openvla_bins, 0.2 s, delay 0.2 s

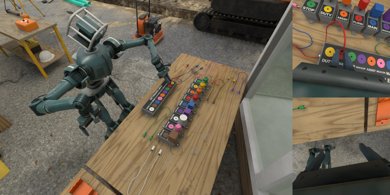R -293 159 891, 4 67 74, -49 66 -57, 110. L 195 -135 1321, 57 75 34, -52 65 -55, 13. Base. Camera 988, -4 -67 -74

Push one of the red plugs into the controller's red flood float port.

128 128 128 128 128 128 255 128 129 129 128 128 128 1 128 128 128
